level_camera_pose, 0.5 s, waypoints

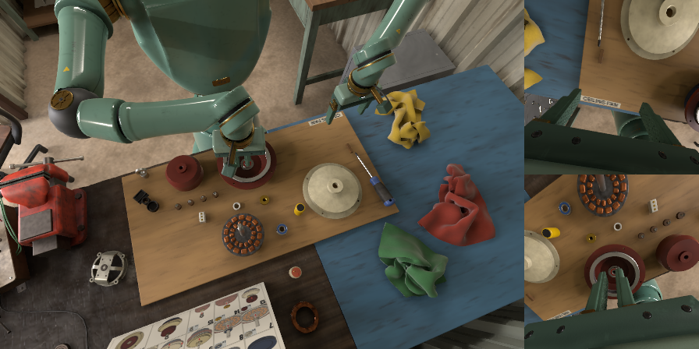R -49 598 281, 0 100 -1, -100 0 -7, 14. L 245 638 451, 0 100 1, -94 0 -34, 94. Base. Camera 801, 0 93 38, 100 0 0
R488650320500600499400500493014 L561659363500600501406500466094 B500500500

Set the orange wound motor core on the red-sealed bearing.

R487647291500600500400500494031 L561659363500600500406500466094
